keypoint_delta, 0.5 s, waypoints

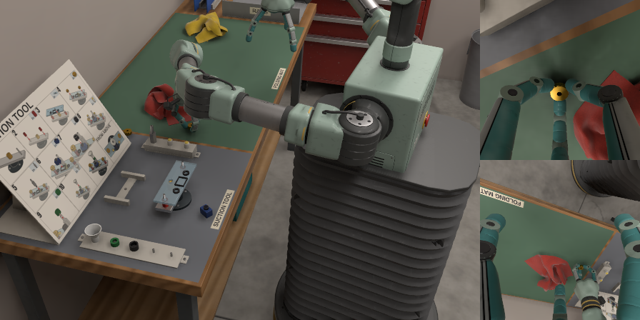R 106 726 1492, 0 100 0, -45 0 -90, 142, tips 0 -82 147, 71 41 147, -71 41 147. L -153 963 1375, 0 100 0, -99 0 14, 19, tips 0 17 146, 15 -9 146, -16 -9 146. Base. Camera 1784, 0 63 78, 100 0 0

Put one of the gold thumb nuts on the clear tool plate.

R500500500500500501500500501 L491443421518499483484499515t500494497i492505496m508504497 B501500500
